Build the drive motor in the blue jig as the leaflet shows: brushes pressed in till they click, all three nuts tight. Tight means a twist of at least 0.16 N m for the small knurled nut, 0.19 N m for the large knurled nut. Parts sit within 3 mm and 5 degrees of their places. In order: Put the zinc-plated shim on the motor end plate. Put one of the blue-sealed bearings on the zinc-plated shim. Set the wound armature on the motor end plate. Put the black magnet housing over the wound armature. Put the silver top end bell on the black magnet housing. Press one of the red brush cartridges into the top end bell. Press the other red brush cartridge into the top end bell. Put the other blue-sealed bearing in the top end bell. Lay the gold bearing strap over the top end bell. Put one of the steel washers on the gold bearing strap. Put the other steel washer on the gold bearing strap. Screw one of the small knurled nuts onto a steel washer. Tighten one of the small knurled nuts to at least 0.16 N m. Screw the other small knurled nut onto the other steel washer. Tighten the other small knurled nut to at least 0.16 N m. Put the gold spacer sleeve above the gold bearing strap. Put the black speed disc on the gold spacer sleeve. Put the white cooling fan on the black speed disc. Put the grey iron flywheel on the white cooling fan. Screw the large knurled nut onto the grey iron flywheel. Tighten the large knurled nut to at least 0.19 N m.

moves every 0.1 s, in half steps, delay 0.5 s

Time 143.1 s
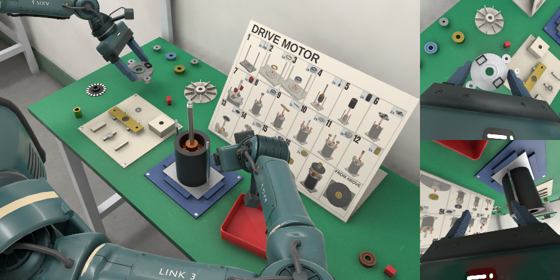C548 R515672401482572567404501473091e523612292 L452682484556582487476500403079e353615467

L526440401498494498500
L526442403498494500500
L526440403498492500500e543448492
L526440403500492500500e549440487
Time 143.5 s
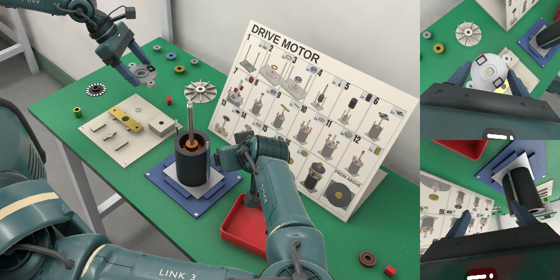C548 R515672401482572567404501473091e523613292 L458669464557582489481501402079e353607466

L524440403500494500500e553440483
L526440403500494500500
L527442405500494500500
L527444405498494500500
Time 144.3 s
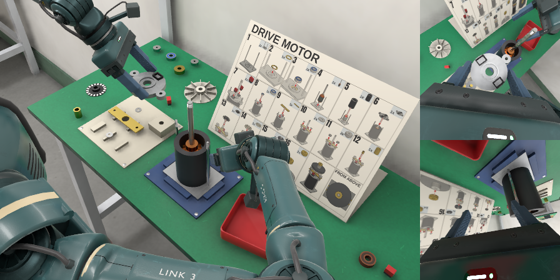C548 R515672401482572567404501473091e523613292 L470644423558581495490501400079e372585461

L510506497
R500500500
hold
hold
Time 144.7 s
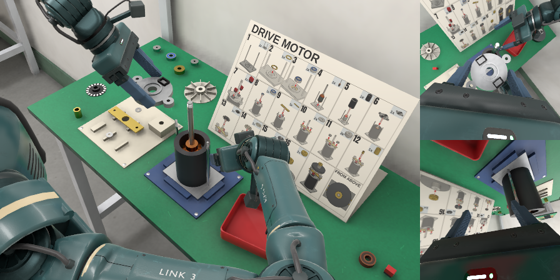C548 R515672401482572567404501473091e523612292 L476635407558581497494501400079e384575453

hold
hold
hold
L514500501
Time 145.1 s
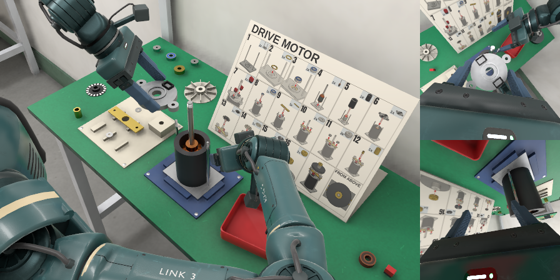C548 R515672401482572567404501473091e523612292 L477636407559581497495500400079e385576453

L530500499500500502500
L546502497
L552502497
L552504497502498500500
L546508497
L534518499
L522532500500500500500
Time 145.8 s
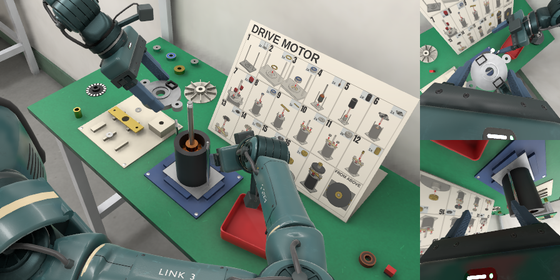C548 R515672401482572567404501473091e523612292 L481636407558581497494500400079e390576451

L510548501e520514498
L502560502e516516500
L498564500e516520502
L498562500e519524504
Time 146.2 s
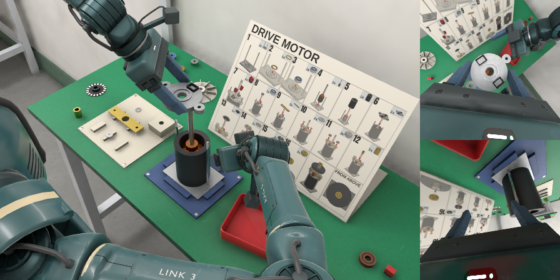C548 R515672401482572567404501473091e523612292 L491637406558581498495501400079e399578449

L500548500e514520503
L500532500e510514501
L498514500
hold
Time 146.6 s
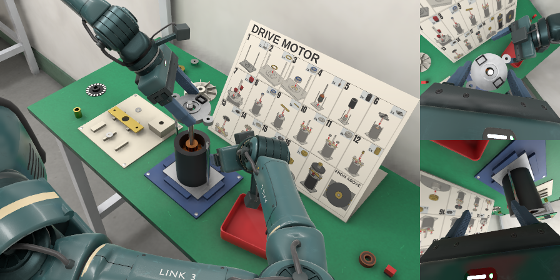C548 R515672401482572567404501473091e523613292 L493648406558581498495501400079e403581449

hold
hold
hold
hold
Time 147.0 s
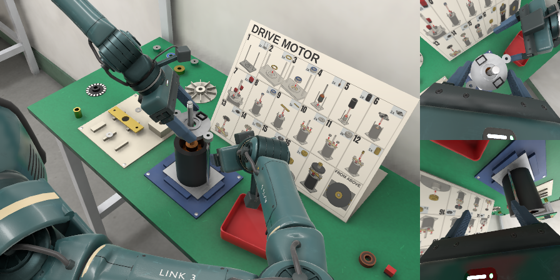C548 R515672401482572567404501473091e523613292 L493657406558581498495501400079e405584449

hold
L500502500
L500506500498498500500
L500510498
L500510498
L500510498
L500510500
L500510500
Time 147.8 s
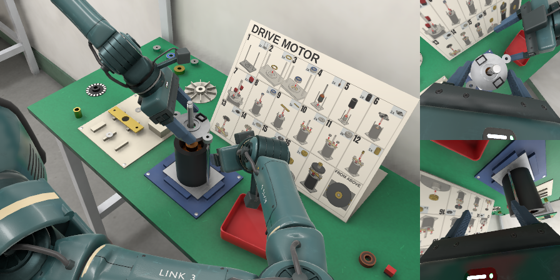C548 R515672401482572567404501473091e523613292 L493658406558581498495501400079e405585449

L500512500
L500512500
L500510500
L500510500
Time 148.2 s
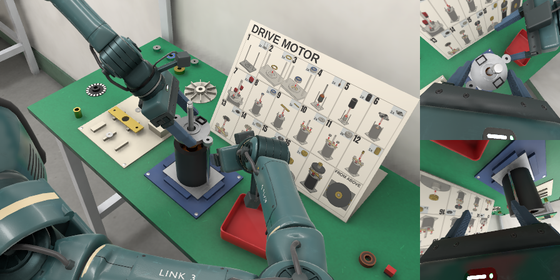C548 R515672401482572567404501473091e523613292 L493660406558581498496500400079e406586450

L500510500
L500510500
L498510500
L498510500
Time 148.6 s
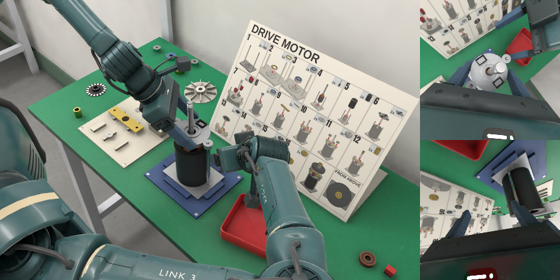C548 R515672401482572567404501473091e523613292 L493663406558581498496500400079e407587450

hold
L500500500
hold
hold
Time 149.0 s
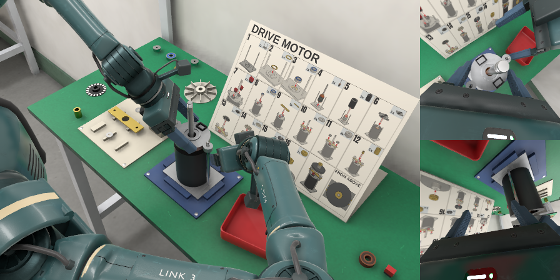C548 R515672401482572567404501473091e523613292 L493665406558581498496500400079e407589450

hold
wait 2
L500500500
L500504500
L502508500502502500500
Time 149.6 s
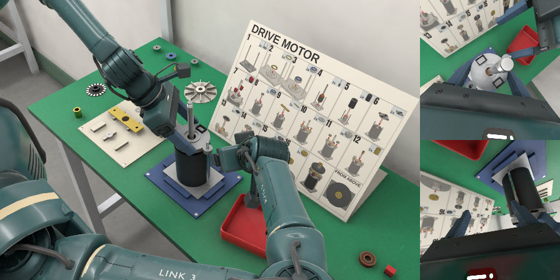C548 R515672401482572567404501473091e523613292 L493666406558581498496500400079e408589450

L502508500
L500506500
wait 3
L500500500500500500510
hold
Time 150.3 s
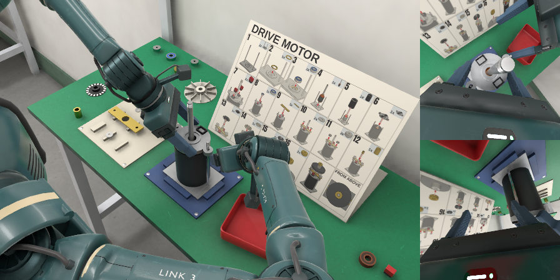C548 R515672401482572567404501473091e523613292 L493667406558581498495501400079e408590450

hold
hold
R502500498
R511502487 L496492500
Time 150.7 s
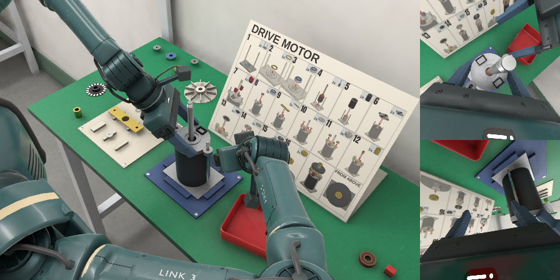C548 R515672401482572567404501473091e523613292 L493667406558581498495501400081e408590450

R523502474 L488480499e488480499
R540504458 L476460500500498500500e474466501
R549506449 L462444502500498502500e458458502
R545506451 L453440509500496504500
R533502465 L449448517500496504460
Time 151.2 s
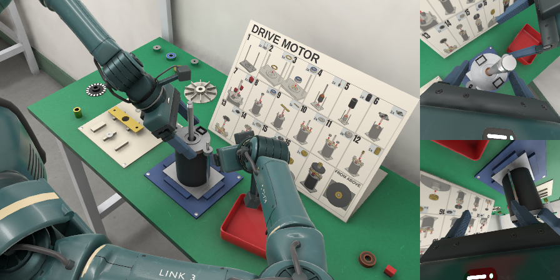C548 R515672401482572567404501473091e523613291 L493667406558581498495501400089e408590450

R518502482 L453466533498494504460
L456484547499494506460
L462510560499494506460e446506524
L467530570501492506500
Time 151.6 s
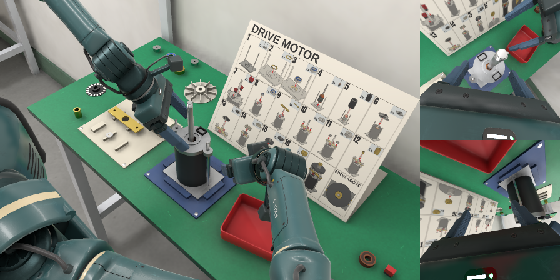C548 R524673392482572567404501473091e521616282 L487658406558582499496501400089e400582451

L476548581501492506500
L483560590499492506500
L490564596499492506500
L496564597499492506500e482538520
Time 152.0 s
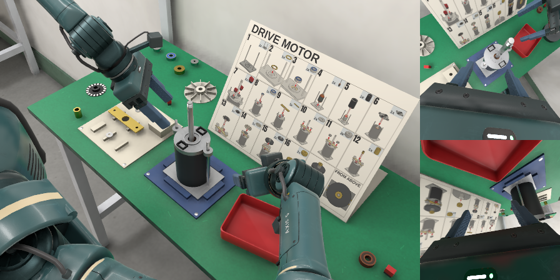C548 R527674388482572567404501473091e520616280 L477652414555584500500500400062e388581455

L502562598501492506500
L506558600501490506500
L508558602499490506500
L512554599499490506500
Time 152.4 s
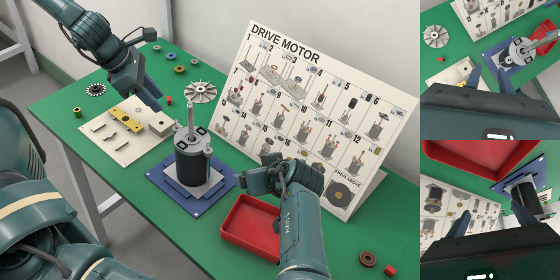C548 R527674388482572567404501473091e520616280 L472663432551586503506500400036e380589461

L514554597499490506500
L513552587501492506500
L508542556500494504500
L504528524
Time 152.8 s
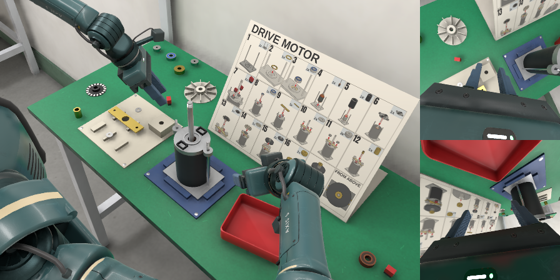C548 R527673388482572567404501473091e520616280 L473676452547588506512500401036e380597464

L502514504
hold
hold
hold
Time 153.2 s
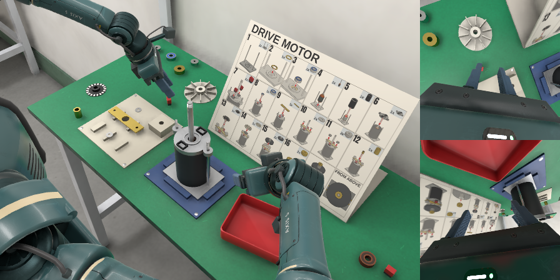C548 R527674388482572567404501473091e520616280 L475688471542591507518500402036e383606466

hold
hold
hold
L492508501
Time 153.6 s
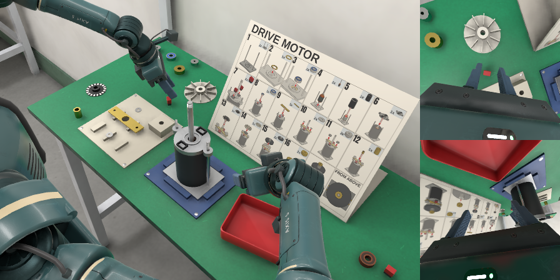C548 R527673388482572567404501473091e520616280 L475690473542591508519500402036e384607466

L486520501
L486532501e488524505
L492534501
L496526502
L498516502
hold
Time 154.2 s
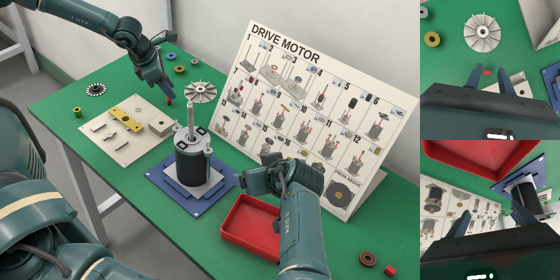C548 R527673388482572567404501473091e520616280 L473692473542591508519500402036e383608466

hold
hold
L500500500500500500464
hold
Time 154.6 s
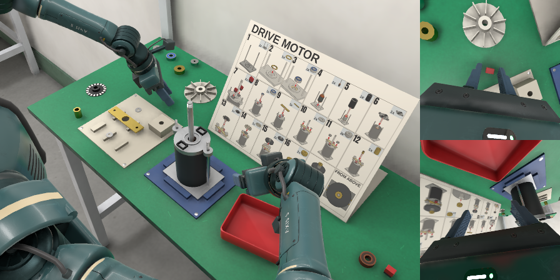C548 R527673388482572567404501473091e520616280 L472697473542591508519500402036e383612467

hold
hold
hold
hold
hold
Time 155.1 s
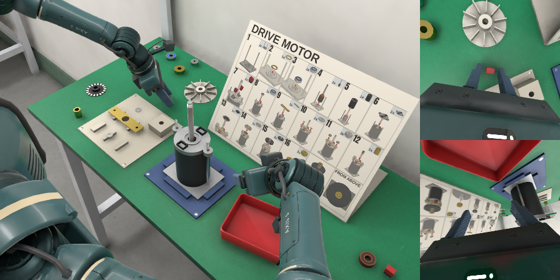C548 R527673388482572567404501473091e520616280 L472698473542591508519500402028e383612467

hold
L500488500
L497476494
L487458471500494500500
L476448442500488500500
L468442421500484500500
L461442411500482500500
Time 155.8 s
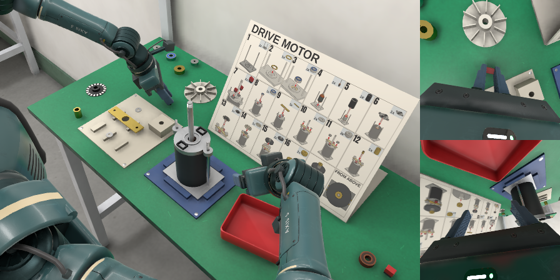C548 R527673388482572567404501473091e520616280 L472698473541591508519500402017e382612467

L460442406500480500500
L460442402500478502500e499456488
L470444403500478502500e516454484
R500500500 L482448405500478502500e536456480
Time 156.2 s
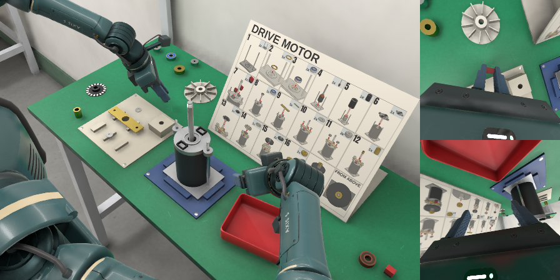C548 R527673388482572567404501473091e520616280 L469689465541590511525500403017e378604466

L503454407500478500500e560458474
L523458411500478500500e581458464
L545462413500478502500e602464452
L562466415500478502500e609470441
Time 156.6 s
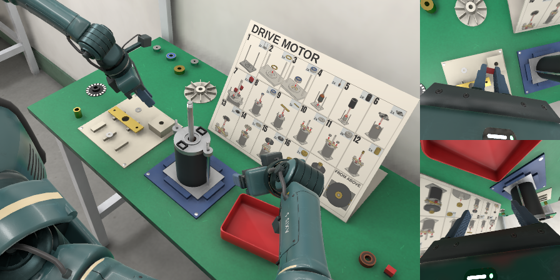C548 R527673388482572567404501473091e520616280 L461676445540590517539500408017e377595464

L574472418500478500500e610478431
L580474419502478498500
L579478424502478498500
L571484430500480498500
